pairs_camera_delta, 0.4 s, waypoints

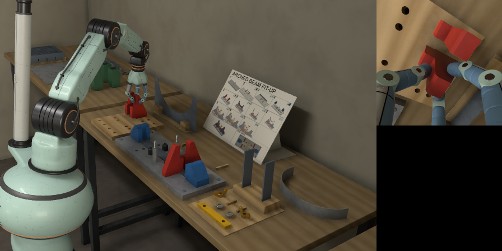R -240 -122 2099, -9 87 48, 83 -21 52, 24, tips 0 -19 146, 19 10 146, -17 9 147. Base. Camera 1706, 4 -92 -40

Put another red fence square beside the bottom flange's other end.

position x=+1 y=-18 z=-9 grip=-17 thumb thumb_x=+0 thumb_y=+14 thumb_z=-7 index index_x=-20 index_y=-10 index_z=-10 middle middle_x=+20 middle_y=-10 middle_z=-11
